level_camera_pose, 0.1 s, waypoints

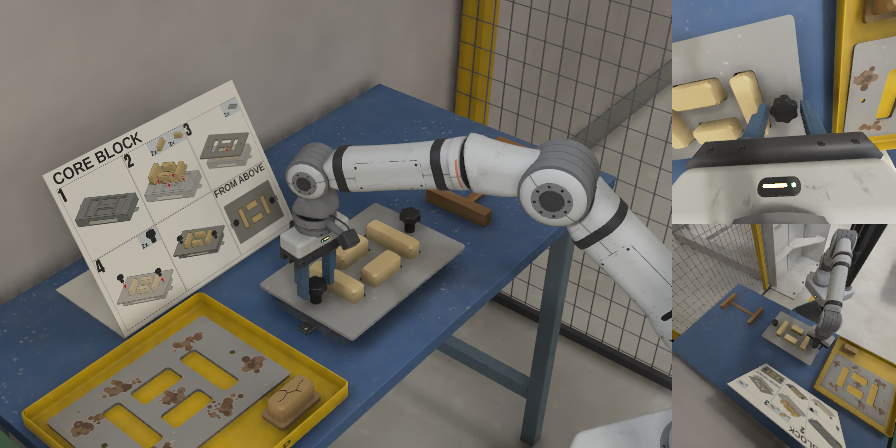R -39 1040 1239, 0 100 0, -72 0 -69, 46. Base. Camera 1124, 0 59 80, 100 1 0
R490760560500600500428500431046 B500500500

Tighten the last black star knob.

R490760560500600500473500404046
